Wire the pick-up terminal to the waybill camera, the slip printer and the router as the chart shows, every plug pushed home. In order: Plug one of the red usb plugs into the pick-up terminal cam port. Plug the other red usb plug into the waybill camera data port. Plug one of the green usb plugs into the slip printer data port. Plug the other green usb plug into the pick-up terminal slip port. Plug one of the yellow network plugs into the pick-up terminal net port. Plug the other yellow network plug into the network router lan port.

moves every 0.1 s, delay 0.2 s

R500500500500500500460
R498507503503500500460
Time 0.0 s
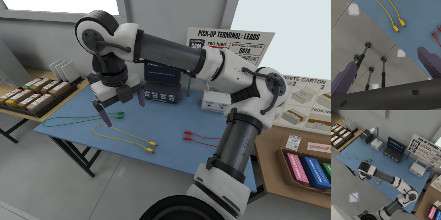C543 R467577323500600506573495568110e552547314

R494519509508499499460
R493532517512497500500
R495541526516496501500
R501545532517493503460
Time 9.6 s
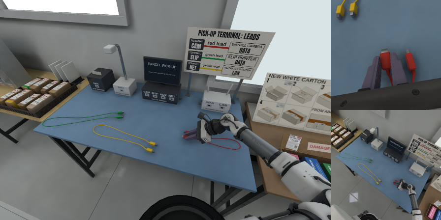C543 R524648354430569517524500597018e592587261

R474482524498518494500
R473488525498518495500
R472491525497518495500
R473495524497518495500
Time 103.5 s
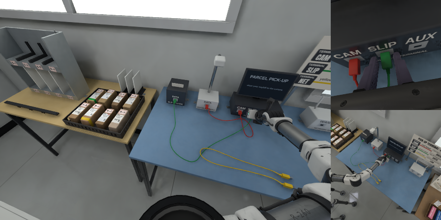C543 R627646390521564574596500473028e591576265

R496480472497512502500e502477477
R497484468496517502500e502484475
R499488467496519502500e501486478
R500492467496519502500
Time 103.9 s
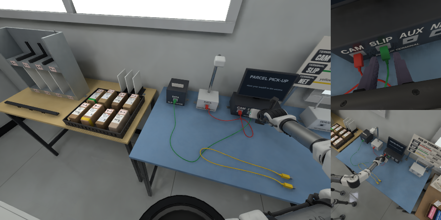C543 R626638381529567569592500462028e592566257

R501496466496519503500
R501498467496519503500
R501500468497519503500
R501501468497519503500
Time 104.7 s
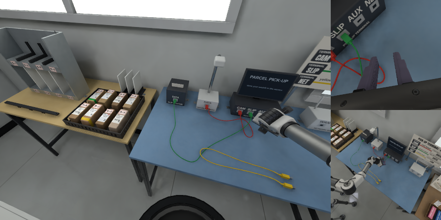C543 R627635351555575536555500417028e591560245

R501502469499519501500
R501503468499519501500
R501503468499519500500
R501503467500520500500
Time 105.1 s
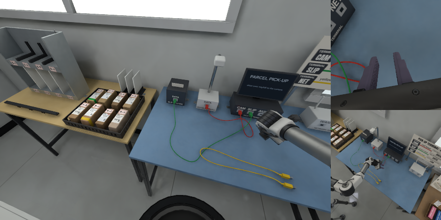C543 R627636339561576522533500406028e591559242

R500504467500520499500
R500506467500519499500
R500508466499519499500
R501511465499519498500
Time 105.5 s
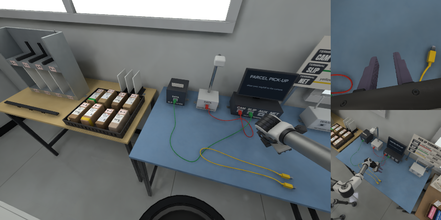C543 R627637325565576504505501400028e591559240

R501515466499519498500e501505499
R500518469499517498500
R500518476499514498500
R500514484500510499500
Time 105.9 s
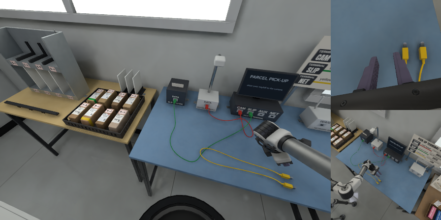C543 R627643311566574485478500403028e592562238

R500507493500505500500
hold
hold
hold
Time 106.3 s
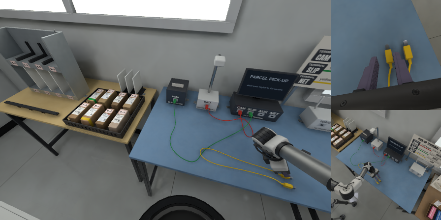C543 R627647305564573477466500406028e592565238

Re498485508
Re495471516
Re493466520
Re491468521
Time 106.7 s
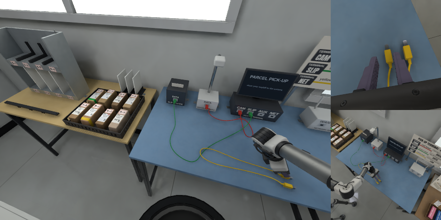C543 R627647305565573477466500406028e591559241

Re490470523
Re489472522
hold
hold
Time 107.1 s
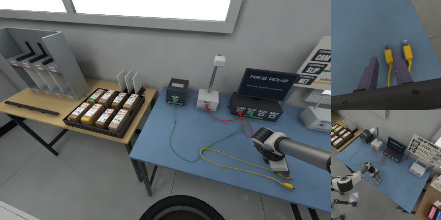C543 R627648305565573477467500406028e587546250

hold
hold
R508505495e503507494
R515510490e507517485
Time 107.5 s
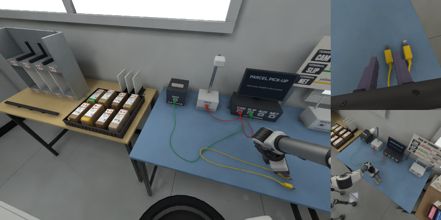C543 R627647305564573477466500406028e586545251

R513513492e508521486
R505512497e506517493
R500507500500500500500e504512496
Re502506498
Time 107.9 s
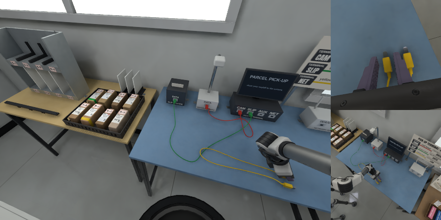C543 R632652303564573477466500406028e589552247

hold
R500501500500500500483
hold
R500500500
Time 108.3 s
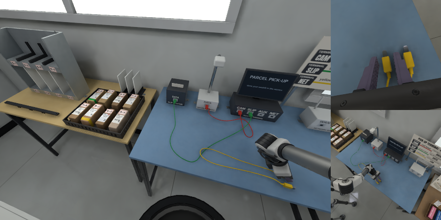C543 R632653303564573477466500406028e590554246

hold
R500500500499500500500
R501500501493500502500e502508507
R501499503486500505500e503514515
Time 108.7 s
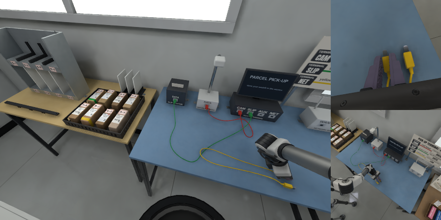C543 R632653303564573476466499406013e590554246

R501499504483500506500e504519517
R501499504482500506500e504522518
R501500502482500507500
R501500503482500507500
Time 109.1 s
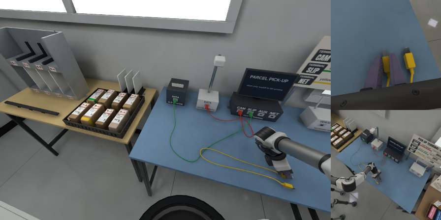C543 R632653304558571460467475409013e591561253

R502500504482500506500
R502501504482500506500
R501503504482500506500
R501503504483500506500
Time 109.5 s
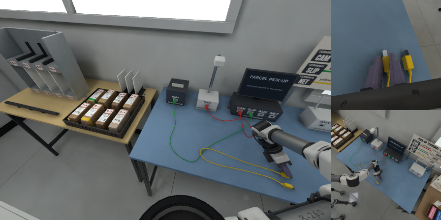C543 R633653305551563442471449419013e590566265

R501504505483500506500
R502505504484500506503
R501505503490499504500
hold
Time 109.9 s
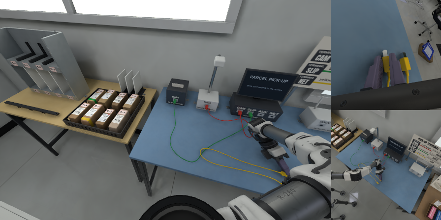C543 R633653307546550426476427436013e587573278

R501505503503499500500
R502506505506500498500
R502506506512500496500
R502505507518499495500
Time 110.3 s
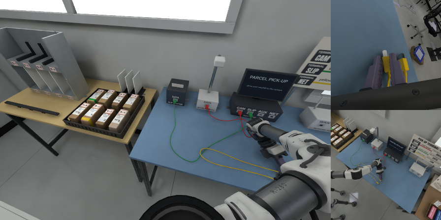C543 R633653307545549426476426437014e587574279

R501505505520499494500
R500504502519499494500
R500503502519499494500
R501502502520500494504
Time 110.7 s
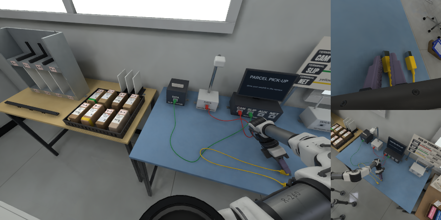C543 R634653309551561439471446421016e589568270

R501502502520500494500
R500502502519500494500
R498500500516500493500
R496499497512499492500
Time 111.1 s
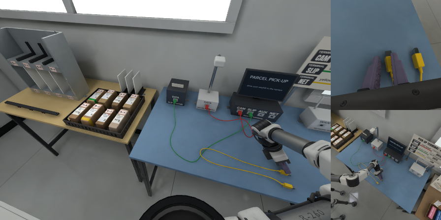C543 R634653309557570457467471410021e591563259

R495501494509499492500
R495504493507499493500
R495505491506500495500
R495504490505500496494
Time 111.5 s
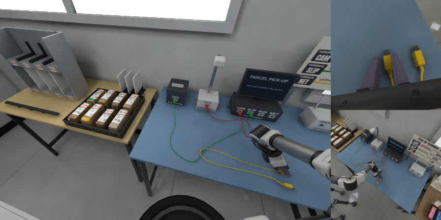C543 R632653307566568467466488407020e591561253

R496503494506500497500
R498503499508500497500
R500506501
R500509501
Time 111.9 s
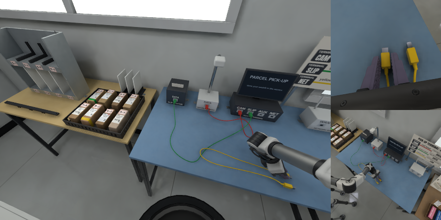C543 R631655305570567474466499406016e592561248

R500508500
hold
hold
R502494503501497502492
R503482507502495505492
